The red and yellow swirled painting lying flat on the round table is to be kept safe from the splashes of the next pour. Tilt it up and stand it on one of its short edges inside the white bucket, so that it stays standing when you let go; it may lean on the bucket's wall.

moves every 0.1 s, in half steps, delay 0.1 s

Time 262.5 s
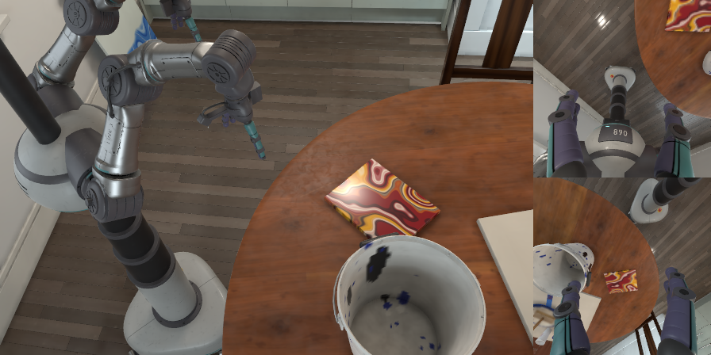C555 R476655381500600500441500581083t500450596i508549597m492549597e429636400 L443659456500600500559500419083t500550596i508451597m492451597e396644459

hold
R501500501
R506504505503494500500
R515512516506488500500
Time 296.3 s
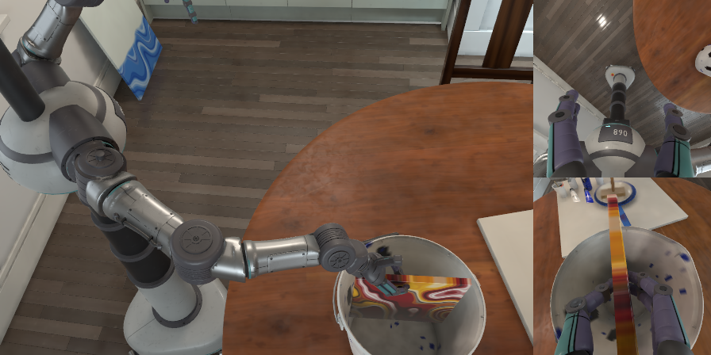C555 R542712335572568489485500401006t500490594i508508596m492507596e455674336 L443642456500600500559500419083t500550596i508451597m492451597e395627459

R499562501
R499550499
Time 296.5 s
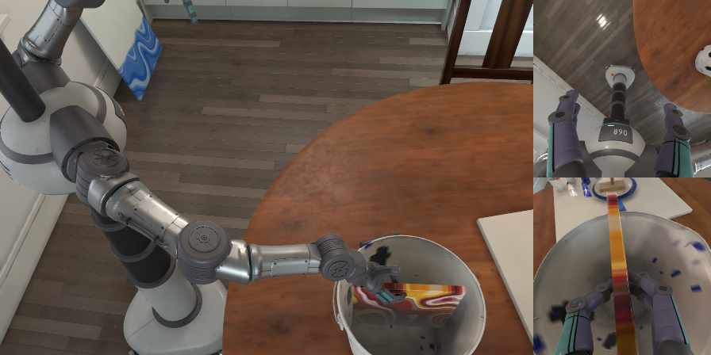C555 R542721335572568490485501401006t500490594i508507595m492507596e457677338 L443642456500600500559500419083t500550596i508451597m492451597e396627459

R499540499
R500532500
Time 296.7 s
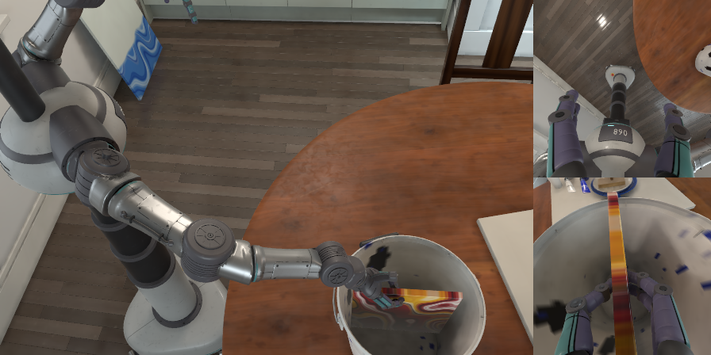C555 R542727335573568490485501401006t500490595i508507595m492507596e458680341 L443642456500600500559500419083t500550596i508451597m492451597e396627459

R499524501
R499518501
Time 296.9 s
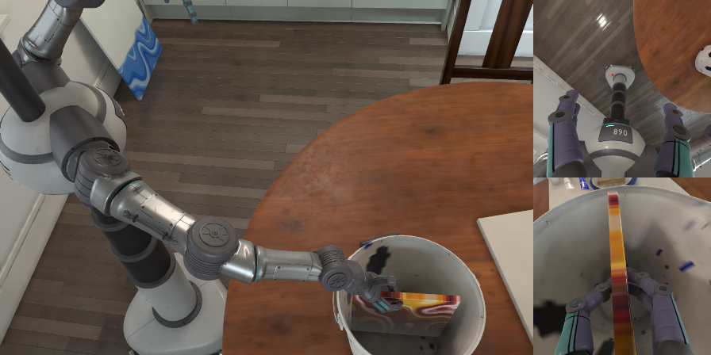C555 R542731334572568489485500401006t500490595i508507595m492507596e458682342 L443642456500600500559500419083t500550596i508451597m492451597e396627459

R499514499t500532474m500470474
R500508500
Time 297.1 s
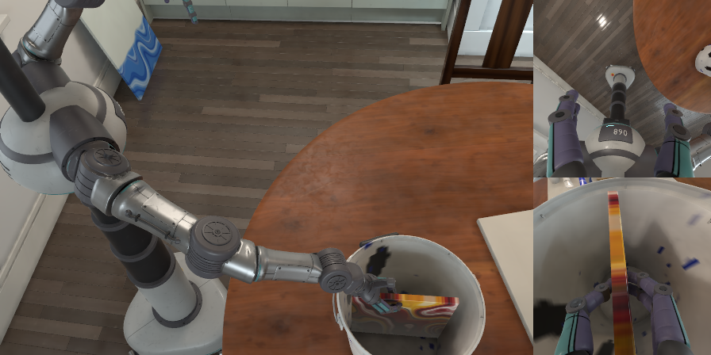C555 R541733335572568489485500401006t500490595i508507595m492507596e459683344 L443642456500600500559500419083t500550596i508451597m492451597e396627459

hold
hold
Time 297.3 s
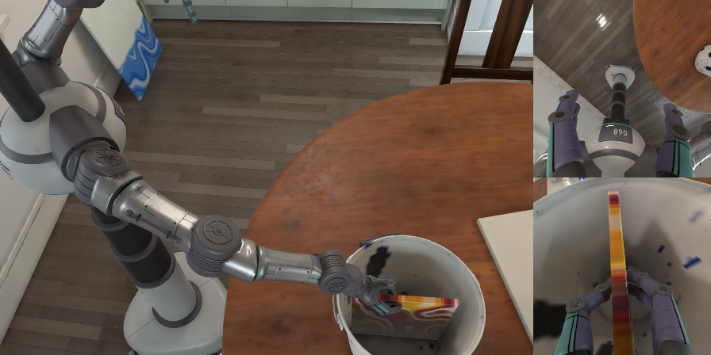C555 R542734335573568489485500401006t500490595i508507595m492507596e459684344 L443642456500600500559500419083t500550596i508451597m492451597e396627459

R497500500t500526483i500477484m500475483
R497496500t500510496i500491496m500490496
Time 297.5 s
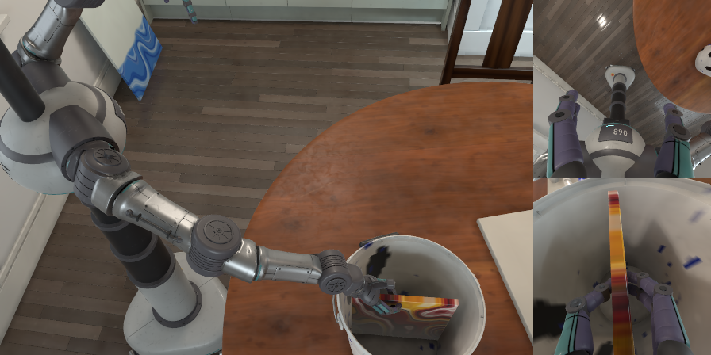C555 R542734335573568489485500401006t500490595i508507595m492507596e459684344 L443642456500600500559500419083t500550596i508451597m492451597e396627459

Rt500499500i500500501m500500501
Ri500501500m500501500
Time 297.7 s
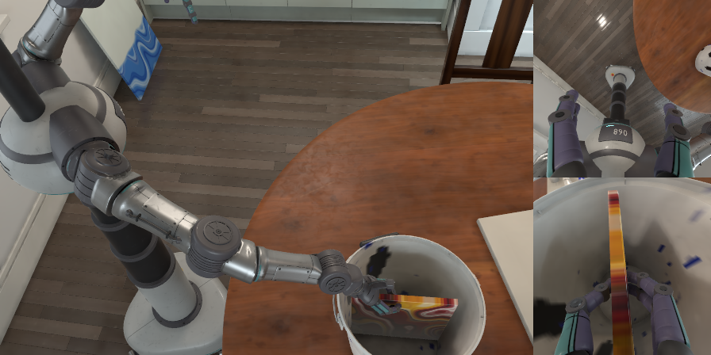C555 R541734335572568490485500401007t500489595i508507595m492507596e459684344 L443642456500600500559500419083t500550596i508451597m492451597e396627459

hold
Rt500501499i500500499m500500499
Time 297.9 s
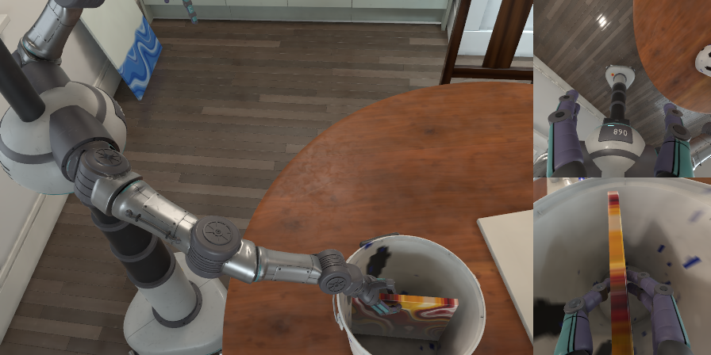C555 R541734335572568489485500401012t500486596i508509596m492509597e459684344 L443642456500600500559500419083t500550596i508451597m492451597e396627459

R497490500t500499499i500502499m500502499
R494478500t500494500i500508500m500508499
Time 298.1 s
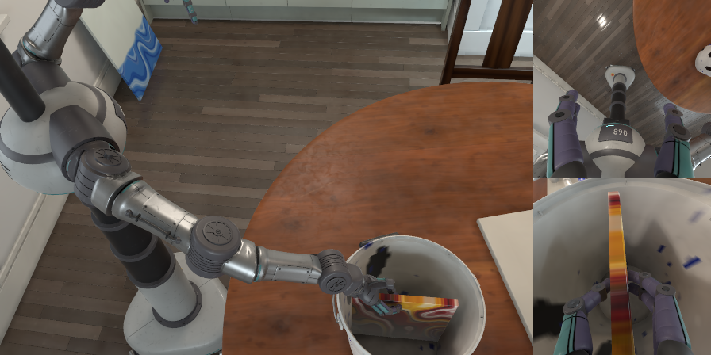C555 R541733335572568489485500401014t500485595i508510596m492510597e458683343 L443642456500600500559500419083t500550596i508451597m492451597e396627459

R490462502t500488500i500514500m500515499
R483450504t500486501i500514501m500515500
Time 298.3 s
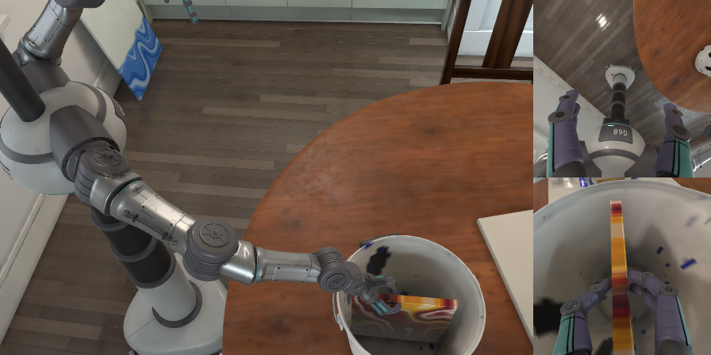C555 R541730335573568490485501401020t500483595i508514596m492514596e458682342 L443642456500600500559500419083t500550596i508451597m492451597e396627459

R472438504t500487501i500513501m500513501
R463428505t500489500i500512500m500511500
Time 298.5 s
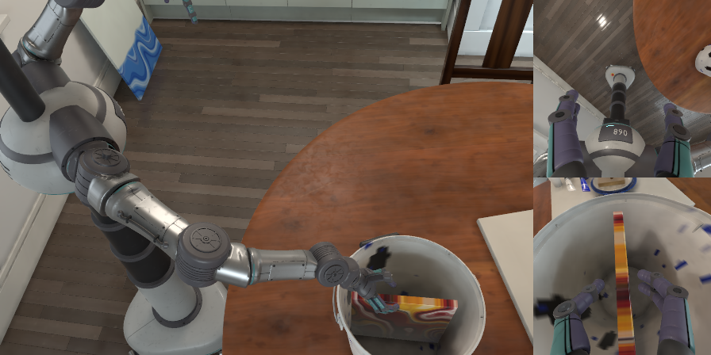C555 R537722335572568489485500401042t500472596i508525597m492525597e454676335 L443642456500600500559500419083t500550596i508451597m492451597e396627459

R458424505t500491500i500510500m500510500
R455428508t500495500i500507500
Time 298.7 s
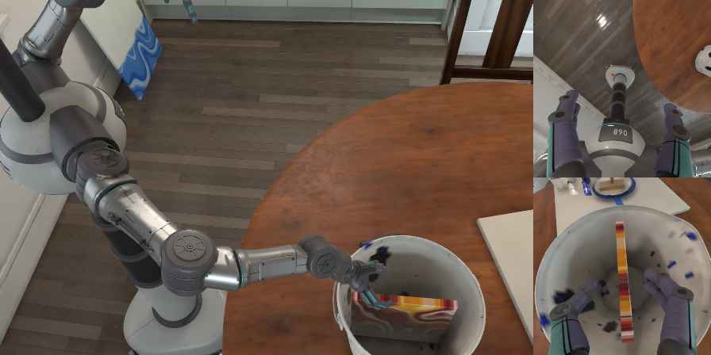C555 R534716335573568489485500401051t500467596i508530597m492530597e451673332 L443642456500600500559500419083t500550596i508451597m492451597e396627459

R458440508
R464454507
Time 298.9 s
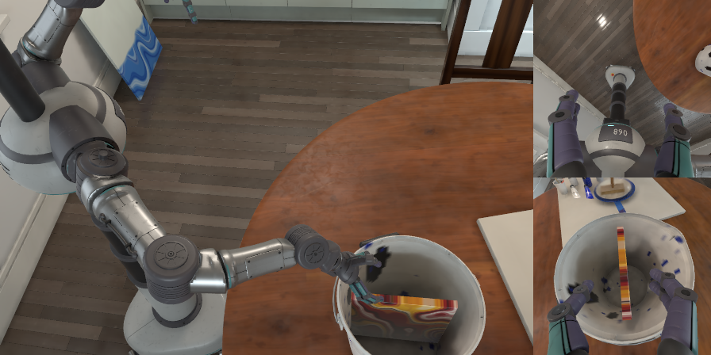C555 R529709336573568489485500401059t500464596i508534597m492534597e447669327 L443642456500600500559500419083t500550596i508451597m492451597e396627459

R473468506e477478487
R482480502
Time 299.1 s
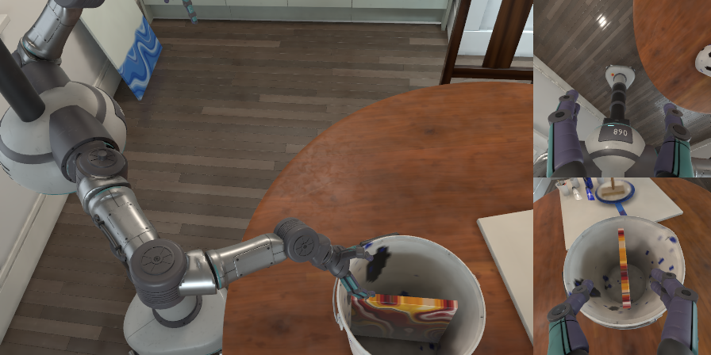C555 R526704337573568489485500401060t500464596i508535597m492535597e443667324 L443642456500600500559500419083t500550596i508451597m492451597e396627459

R490490502
hold
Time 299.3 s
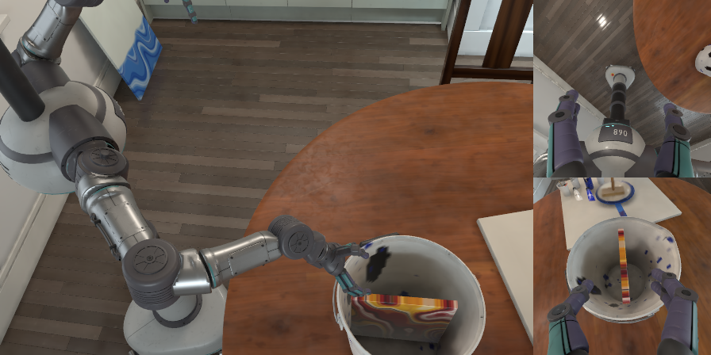C555 R524702337573568489485500401060t500464596i508535597m492535597e441665323 L443642456500600500559500419083t500550596i508451597m492451597e395627459

hold
hold
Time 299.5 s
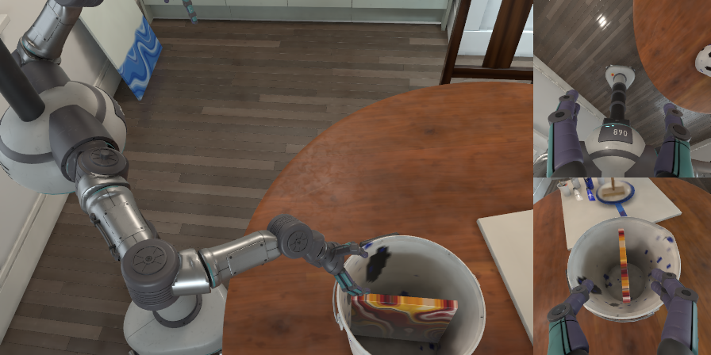C555 R524702337572568489485500401060t500464596i508535597m492535597e441665323 L443642456500600500559500419083t500550596i508451597m492451597e395627459

hold
hold
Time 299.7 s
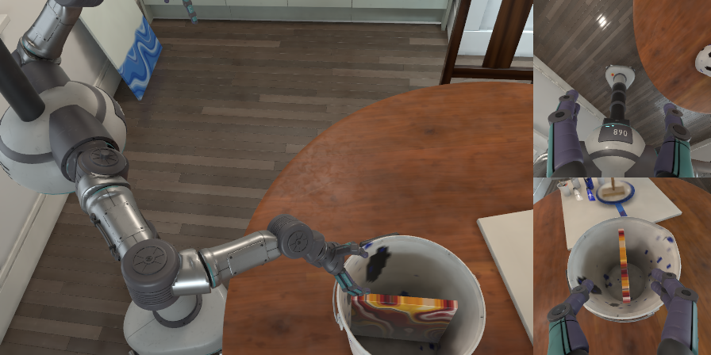C555 R524702337573568489485500401060t500464596i508535597m492535597e441665323 L443642456500600500559500419083t500550596i508451597m492451597e395627459

hold
hold
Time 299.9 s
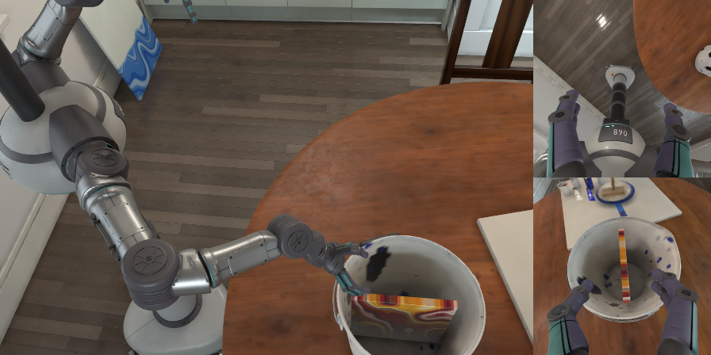C555 R524702337573568489485500401060t500464596i508535597m492535597e441665323 L443642456500600500559500419083t500550596i508451597m492451597e395627459

hold
hold
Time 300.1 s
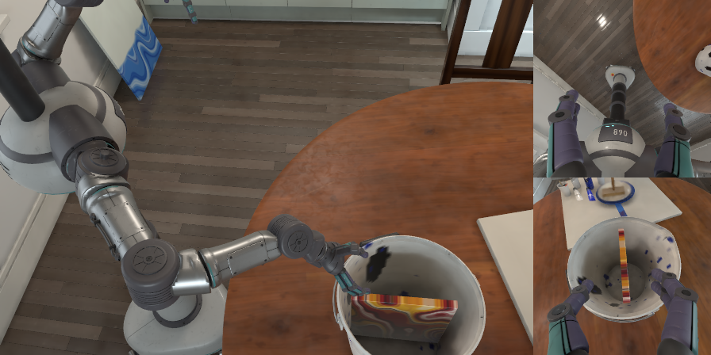C555 R524702337573568489485500401060t500464596i508535597m492535597e441665323 L443642456500600500559500419083t500550596i508451597m492451597e395627459

done
